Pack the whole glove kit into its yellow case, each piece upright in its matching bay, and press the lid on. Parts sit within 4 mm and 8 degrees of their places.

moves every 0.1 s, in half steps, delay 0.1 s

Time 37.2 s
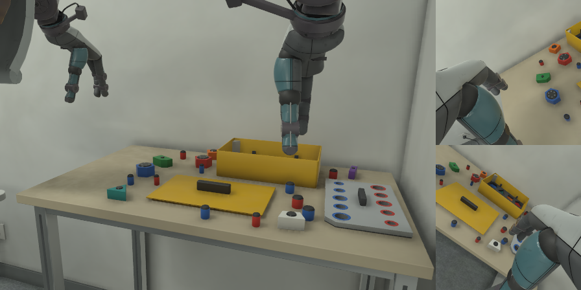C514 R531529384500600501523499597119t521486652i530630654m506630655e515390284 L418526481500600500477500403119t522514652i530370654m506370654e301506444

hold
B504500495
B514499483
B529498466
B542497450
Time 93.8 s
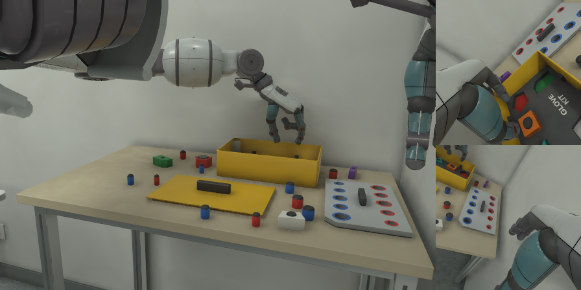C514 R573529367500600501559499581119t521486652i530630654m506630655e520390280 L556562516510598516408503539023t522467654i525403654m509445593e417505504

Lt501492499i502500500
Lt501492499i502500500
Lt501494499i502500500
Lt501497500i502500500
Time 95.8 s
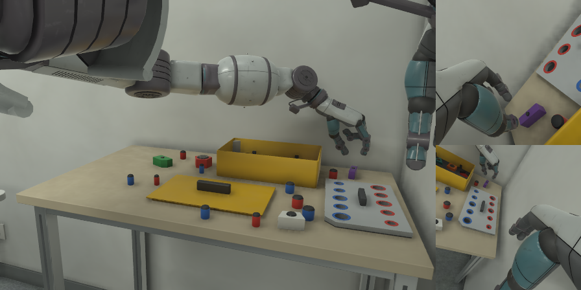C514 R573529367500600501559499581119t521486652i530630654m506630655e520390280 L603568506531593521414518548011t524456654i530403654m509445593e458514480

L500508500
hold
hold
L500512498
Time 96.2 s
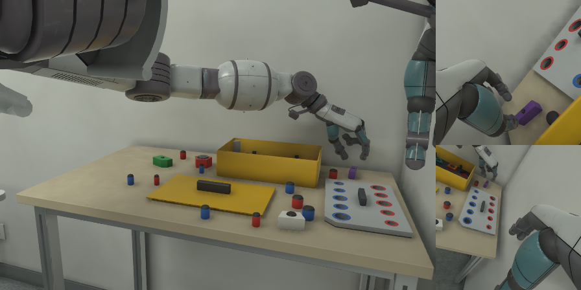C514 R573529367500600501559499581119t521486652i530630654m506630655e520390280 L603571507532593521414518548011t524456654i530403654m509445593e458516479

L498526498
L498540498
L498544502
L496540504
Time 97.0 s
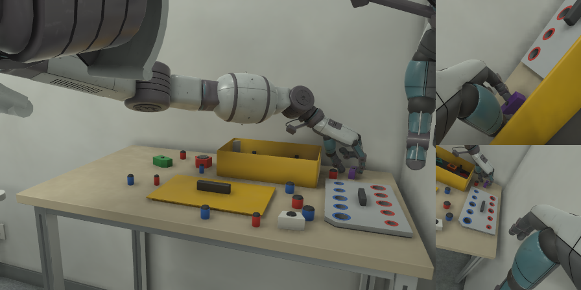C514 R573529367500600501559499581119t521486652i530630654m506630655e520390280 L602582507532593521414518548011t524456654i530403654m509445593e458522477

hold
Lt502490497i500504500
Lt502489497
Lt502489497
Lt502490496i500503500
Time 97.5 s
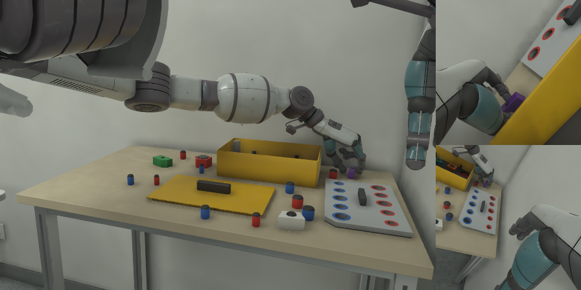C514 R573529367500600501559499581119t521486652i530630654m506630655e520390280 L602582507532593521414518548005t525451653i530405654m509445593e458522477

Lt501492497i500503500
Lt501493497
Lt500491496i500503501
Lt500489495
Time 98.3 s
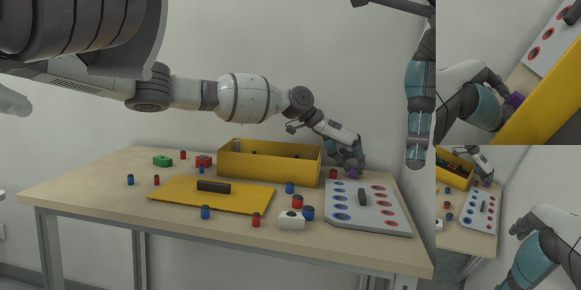C514 R573529367500600501559499581119t521486652i530630654m506630655e520390280 L602582507532593521414518548000t525435647i530403656m509445593e458522477

hold
L500498500
L500490500
L500478500498498500500
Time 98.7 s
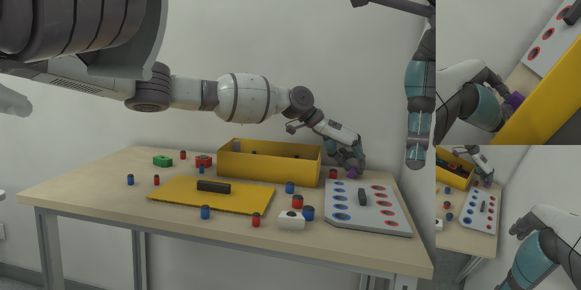C514 R573529367500600501559499581119t521486652i530630654m506630655e520390280 L602582507531593521414518548000t524435646i530402656m509445593e458522477

L496462500498496500500e486476521
L494448500500494500500
L486436501500484500500
L478436496500474500500
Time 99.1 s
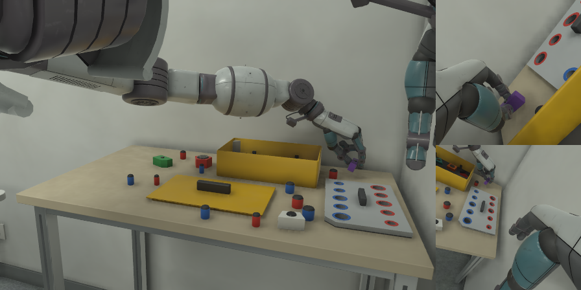C514 R573529367500600501559499581119t521486652i530630654m506630655e520390280 L601575507531593522413518546000t524435646i530402656m509445593e455517481

L470442496500466500500
L468454494498464500500
L468466496498462500500
L470474496498462500500
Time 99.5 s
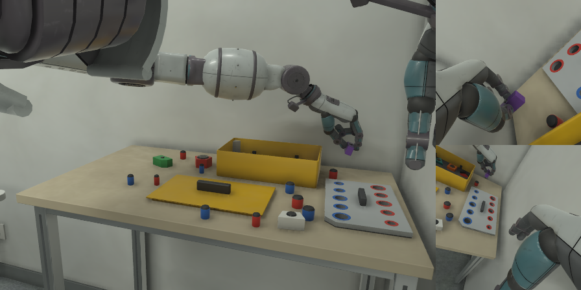C514 R573529367500600501559499581119t521486652i530630654m506630655e520390280 L595563507525593528405518525000t524435646i530402656m509445593e445506491

L470478496500460500500e481474517
L470480498500460500500e483482513
L470482498500460500500e487492507
L470486498500462500500e494500504
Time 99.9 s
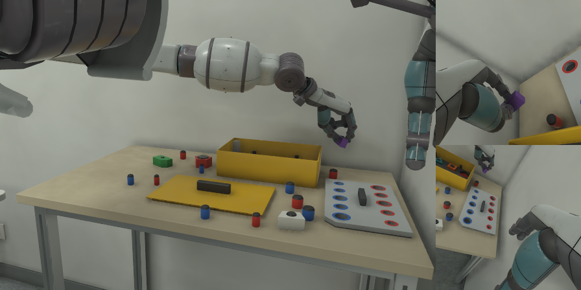C514 R573529367500600501559499581119t521486652i530630654m506630655e520390280 L589558506517592534402519498000t524435646i530402656m509445593e440501495

L472486498500462500500e500500500
L470490498500460500500e504500498
L470490498500460500500e508498497
L470492498502462500500e510498495
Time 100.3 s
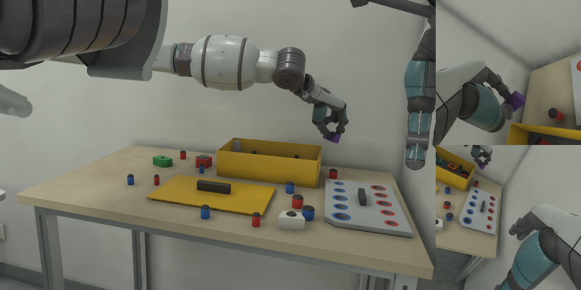C514 R573529367500600501559499581119t521486652i530630654m506630655e520390280 L583556506509593537405520474000t524435646i530402656m509445593e439501496

L470494498502462502500e517498491
L472496498502460502500e521498488
L472498496500460502500e525500486
L472498498500460502500e523500486
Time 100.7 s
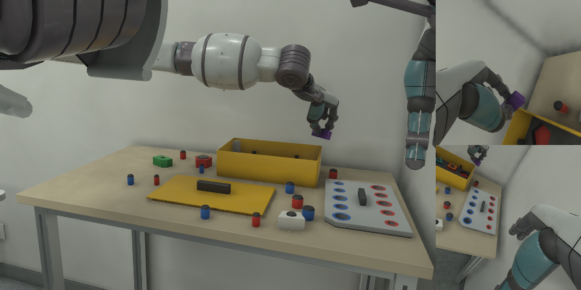C514 R573529367500600501559499581119t521486652i530630654m506630655e520390280 L575554506498592538418521446000t524435646i530402656m509445593e441501494

L470500500500460502500e523500486
L470500500502462502500
L470500498502462502500
L470500500500460502500
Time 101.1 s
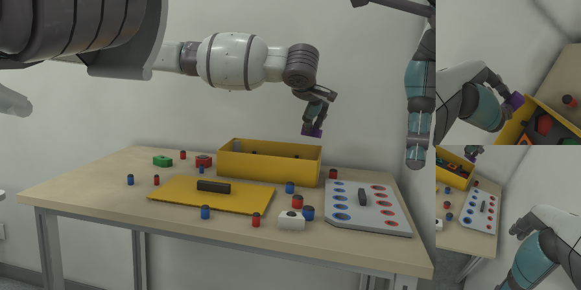C514 R573529367500600501559499581119t521486652i530630654m506630655e520390280 L568553506488592537437521426000t524435646i530402656m509445593e445501492

L470504500500460502500
L470504498500460504500e528502480
L470504500500460504500e528502480
L470502500500462502500e525504482
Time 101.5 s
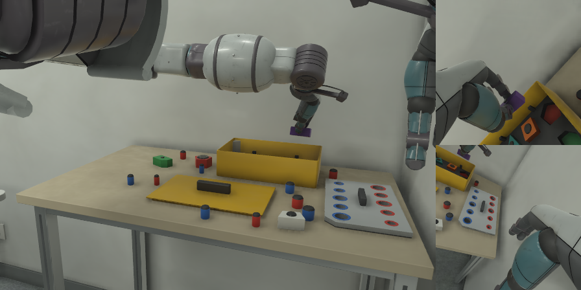C514 R573529367500600501559499581119t521486652i530630654m506630655e520390280 L561553505478592532460521411000t524435646i530402656m509445593e449503489

L468506500500462502500
L468504500500460502500
L470504500500460504500e523500482
L470506498500462504500e525456488
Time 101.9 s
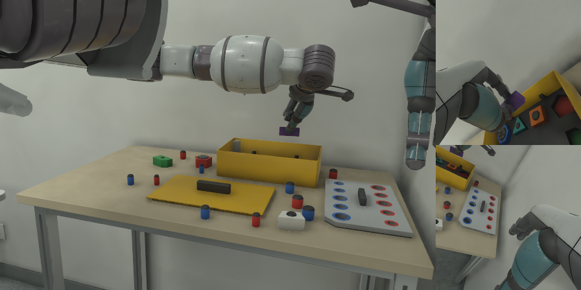C514 R573529367500600501559499581119t521486652i530630654m506630655e520390280 L555553505472592526483522404000t524435646i530402656m509445593e453505486

L468506500500462504500e527418490
L468502502500460502500e527408486
L468504502498460502500e530420480
L468504502498460502500e526432478
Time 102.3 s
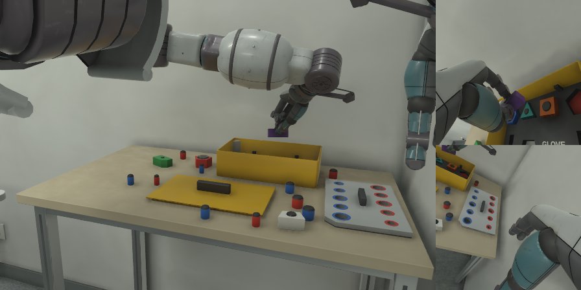C514 R573529367500600501559499581119t521486652i530630654m506630655e520390280 L548555505464592517513523404000t524435646i530402656m509445593e458492484

L468504502498460500500e526442478
L468504502500460500500e524454478
L468504502500460502500e520458475
L468506500498460502500e522466476
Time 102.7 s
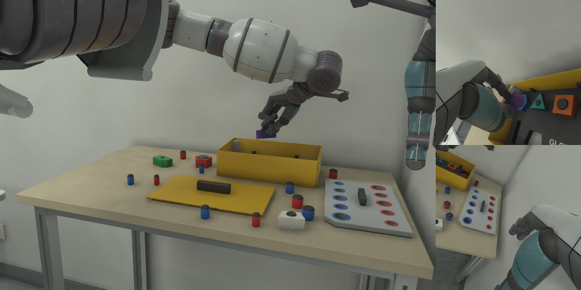C514 R573529367500600501559499581119t521486652i530630654m506630655e520390280 L540556505461592506540523411000t524435646i530402656m509445593e463480480

L468506500498460500500e517474481
L468506500498460500500e515478483
L468508502498462502500e511480483
L468506502498462502500e515482483
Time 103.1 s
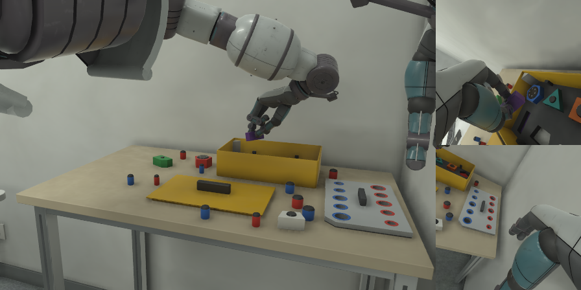C514 R573529366500600501559499581119t521486652i530630654m506630655e520390280 L534557505461592497561523424000t524435646i530402656m509445593e466474476

L468508500498460502500e507488486
Re498500502 L468506502498460500500e504490494
L468506502500462500500e498490498
L468510500500464500500e500494500
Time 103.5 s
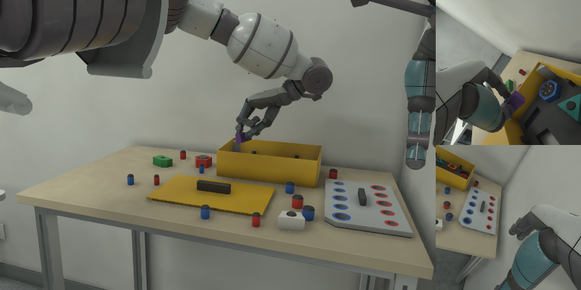C514 R573529367500600501559499581119t521486652i530630654m506630655e520390280 L527558505463592484581523447000t524435646i530402656m509445593e468470474

L476504500498472500500e498494502
L484502501498480500500e498500504
L492504499e502502500
Le502498498
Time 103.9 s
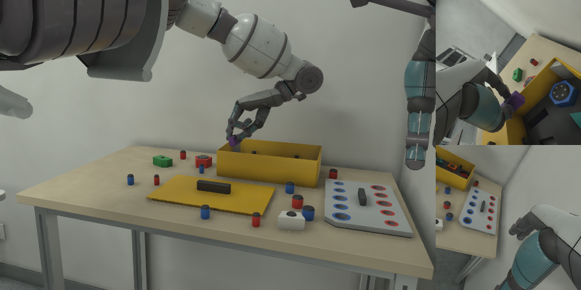C514 R573529367500600501559499581119t521486652i530630654m506630655e520390280 L522560505467592477590523463000t524435646i530402656m509445593e467469474

L500500498500500502500
hold
hold
L502512500502498500500
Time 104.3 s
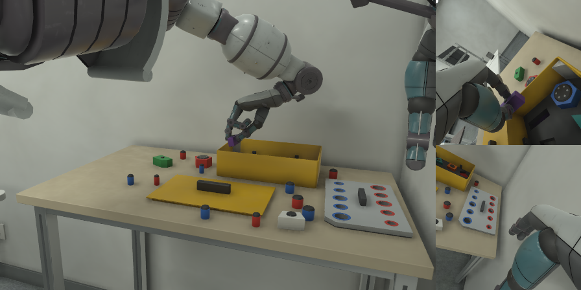C514 R573529367500600501559499581119t521486652i530630654m506630655e520390280 L521560504467591476591524466000t524435646i530402656m509445593e467469474

L504526498504498500500
L504546498504498502500
L504558500504498502500e506554498
L502558500e502558504
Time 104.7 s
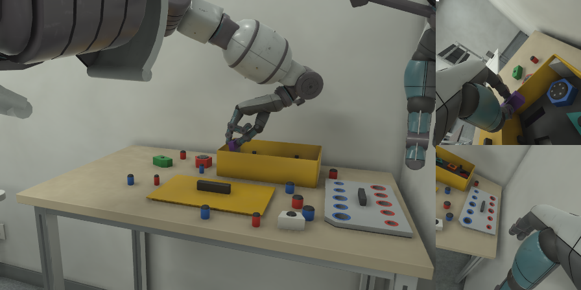C514 R573529367500600501559499581119t521486652i530630654m506630655e520390280 L521565505467592478591525468000t524435646i530402656m509445593e469474473

L500548500
L498536500
L500526500
L500520500
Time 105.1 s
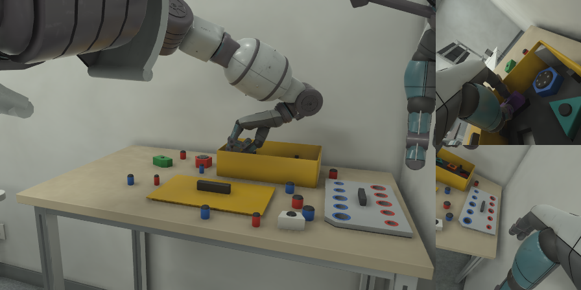C514 R573529367500600501559499581119t521486652i530630654m506630655e520390280 L522576505466592478591526469000t524435646i530402656m509445593e469484473

L500520500
L500514500
hold
hold
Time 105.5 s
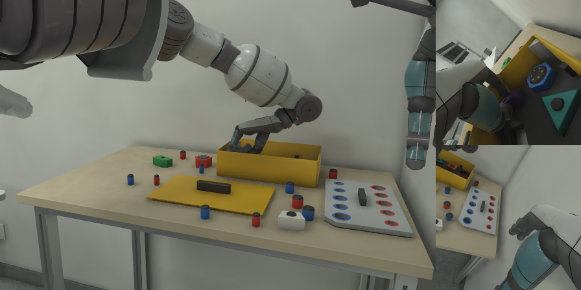C514 R573529366500600501559499581119t521486652i530630654m506630655e520390280 L522579504466592479591526469000t523434646i530402656m509445593e470487473

L500492500
L500482500
L500474502
L500476500
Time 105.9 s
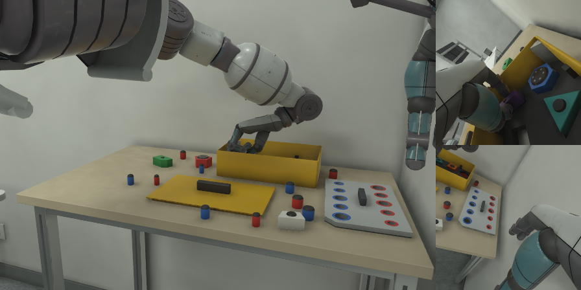C514 R573529367500600501559499581119t521486652i530630654m506630655e520390280 L522577505466592479591526469000t524434646i530402656m509445593e469485473

L500482500
hold
hold
hold
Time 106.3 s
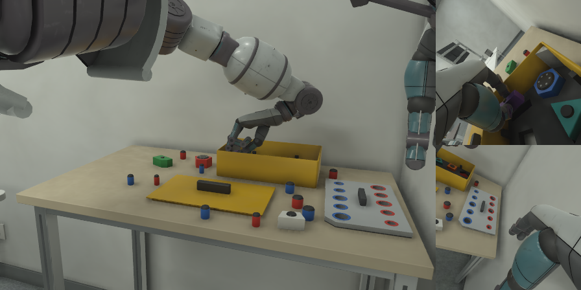C514 R573529367500600501559499581119t521486652i530630654m506630655e520390280 L522574505467592479591526469000t524434646i530402656m509445593e469483474

L500500498
L498500494 B502501500
L497500490e500490500 B505501500
L495502488e498484500 B507502500
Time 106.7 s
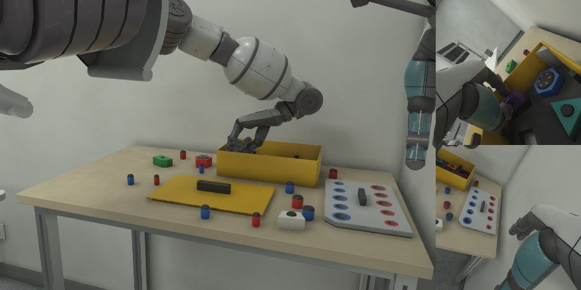C514 R573529367500600501559499581119t521486652i530630654m506630655e520390280 L522574504466592479591526468000t524434646i530402656m509445593e469483474

L495502486 B509503500
L493500481500498500500 B511504500
L490498475 B513504500
L490500473 B514504500
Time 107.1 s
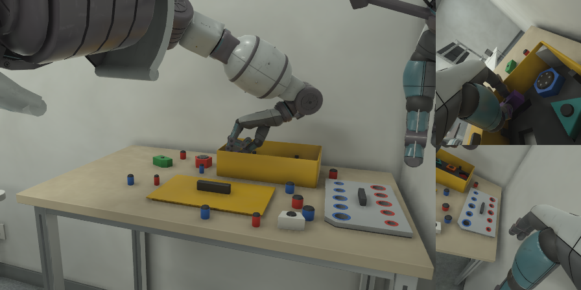C514 R574529370500600501559499581119t521486652i530630654m506630655e521390284 L522574504467592479591526469000t524434646i530402656m509445593e469479478

L490500471 B515504500
L490500471 B515504501
L490500471 B515505501
L490500471 B515505500
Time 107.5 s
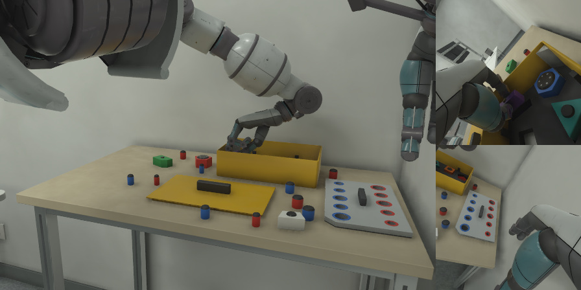C514 R577529376500600501559499581119t521486652i530630654m506630655e523390290 L521574504467592479592526469000t524434646i530402656m509445593e469476486

L490500471 B514504500
L490500473e498484500 B513504500
L492500475 B512504500
L494498479 B510503500
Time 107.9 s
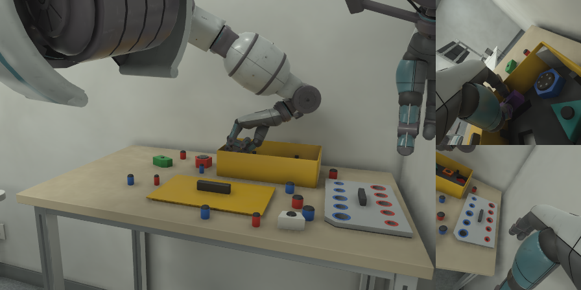C514 R578529382500600501558499581119t521486652i530630654m506630655e525390296 L521574505467592479592526469000t524434646i530402656m509445593e470473493

L493498485 B508502500
L495498490 B506502500
L499498492
hold
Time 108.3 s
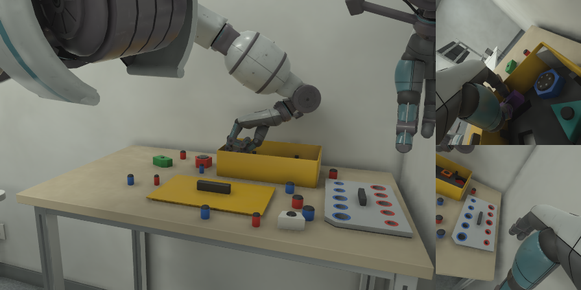C514 R580529386500600501559499581119t521486652i530630654m506630655e526390300 L521574505467592479592526469000t524434646i530402656m509445593e470472497

hold
hold
hold
hold
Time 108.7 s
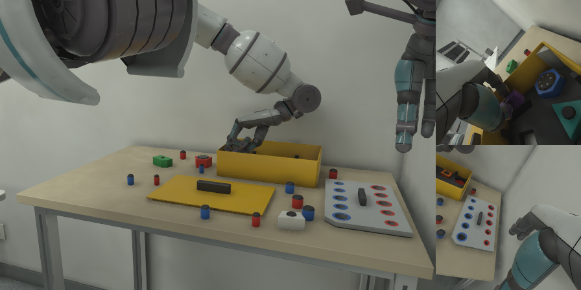C514 R580529386500600501559499581119t521486652i530630654m506630655e526390300 L521574504467592479592526469000t524434646i530402656m509445593e470472497

L500504502500498506500
L500506500501496512500e515532491
L500514498501496516500e530532476
L500518500503496516500e543518459
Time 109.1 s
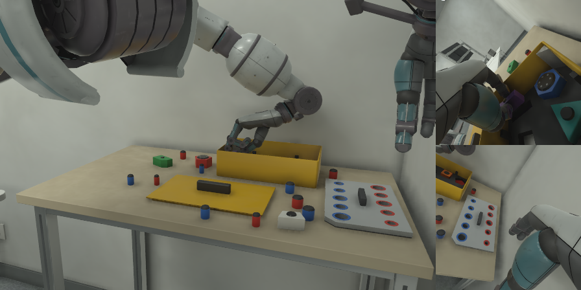C514 R579529386500600501559499581119t521486652i530630654m506630655e526390300 L521574505464590478591530471000t524434646i530402656m509445593e472475496

L500520500501496512500e537514463
L502516500
L500520500
L500520500
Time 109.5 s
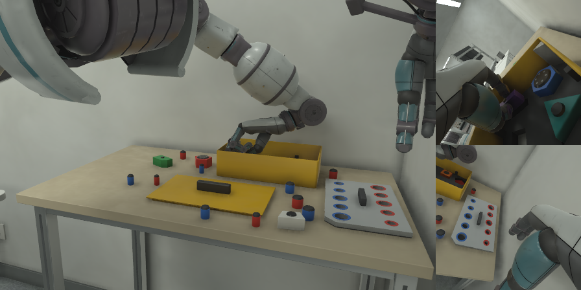C514 R580529386500600501559499581119t521486652i530630654m506630655e526390300 L521578504457587477589537473000t524434646i530402656m509445593e478478490

L500512500502500500500
hold
hold
hold
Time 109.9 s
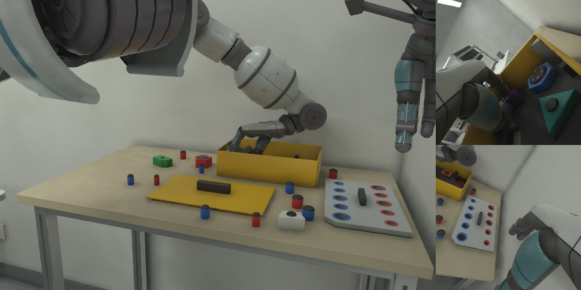C514 R580529386500600501559499581119t521486652i530630654m506630655e526390300 L521580505456587478589538474000t524432645i530401656m509445593e479480489

L498494500
L498484500
L498476500e498476502
L500476500e500474496
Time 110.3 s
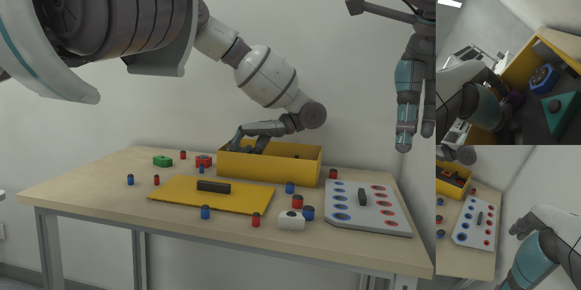C514 R580529386500600501559499581119t521486652i530630654m506630655e526390300 L521579504456587478589538474000t524433645i530401656m509445593e478479490

L500482500
hold
hold
hold
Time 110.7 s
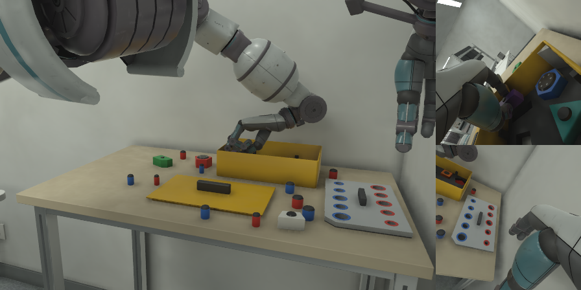C514 R580529386500600501559499581119t521486652i530630654m506630655e526390300 L521575504457587478589537474000t524433645i530401656m509445593e478475489

L502508498
L504516498500502500500
L504520498
L502518498
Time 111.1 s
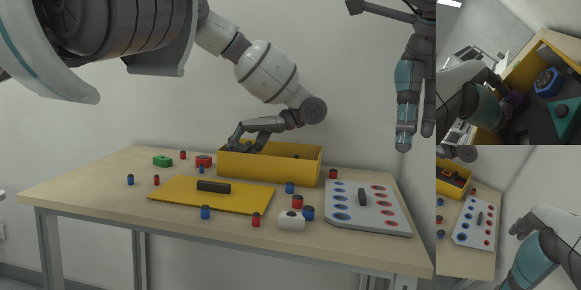C514 R580529386500600501559499581119t521486652i530630654m506630655e526390300 L521577504457587478589537473000t524433645i530401656m509445593e479477489

L500518500
L500516500
L500510500
hold
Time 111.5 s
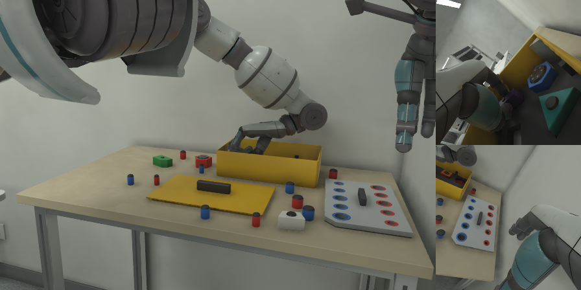C514 R580529386500600501559499581119t521486652i530630654m506630655e526390300 L521580504456587478589538473000t524432645i530401656m509445593e479480489

hold
hold
L498496500
L498484500
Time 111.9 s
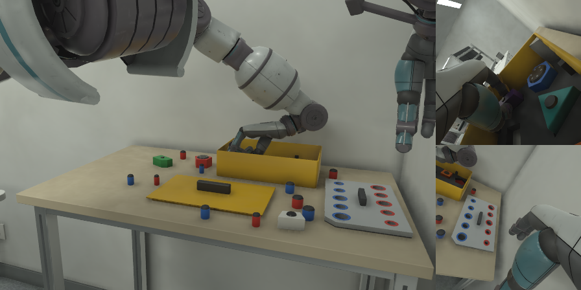C514 R580529386500600501559499581119t521486652i530630654m506630655e526390300 L522580504456587479588538473000t524432645i530401656m509445593e480480488

L498476500
L500474500
L500484500e500484498
Le502492496
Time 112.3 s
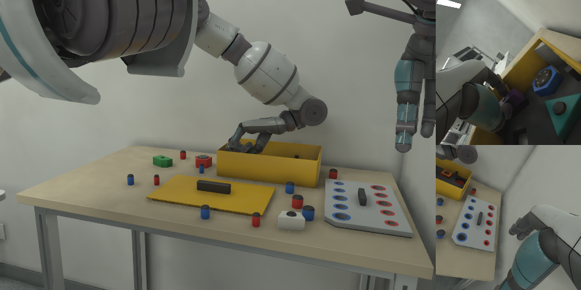C514 R580529386500600501559499581119t521486652i530630654m506630655e526390300 L521577504456587479589538473000t524432645i530401656m509445593e478477489

hold
hold
L502504500498496500500
L502508502496492498500
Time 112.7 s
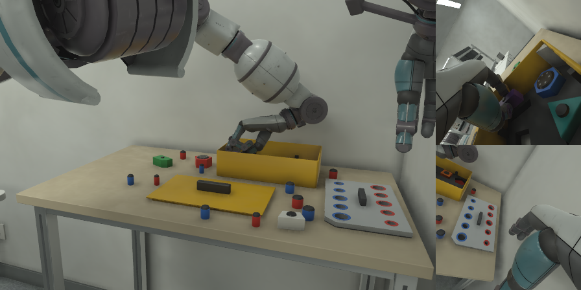C514 R580529386500600501559499581119t521486652i530630654m506630655e526390300 L521576504456587478589537473000t524432645i530401656m509445593e479476489

L502514502494492496500
L500518502
L500518500
L500518500
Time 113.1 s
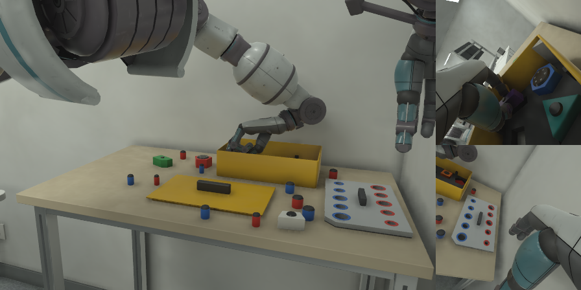C514 R580529386500600501559499581119t521486652i530630654m506630655e526390300 L522578504459588474591535476000t524432645i530401656m509445593e478479490

hold
L500506500500498500500
hold
hold
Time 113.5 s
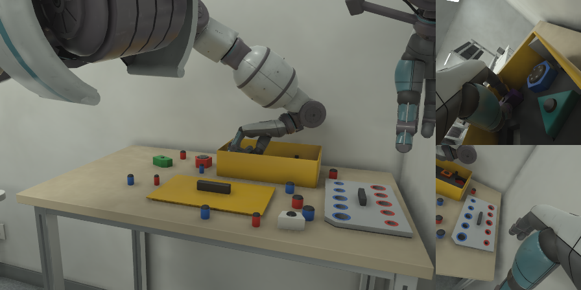C514 R580529386500600501559499581119t521486652i530630654m506630655e526390300 L522580504459587474590535476000t524432645i530401656m509445593e478481490

L498494500
L498484500
L500476500
L500474500e500476498
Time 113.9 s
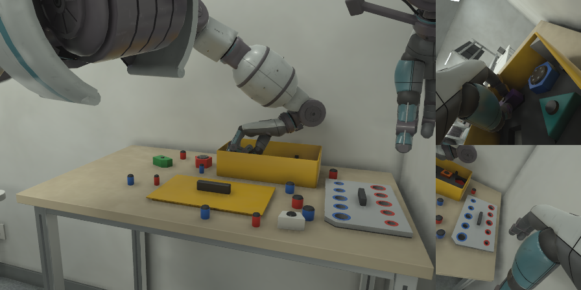C514 R580529386500600501559499581119t521486652i530630654m506630655e526390300 L522580504459587474591535476000t524432645i530401656m509445593e478479491

L500482500
hold
hold
hold
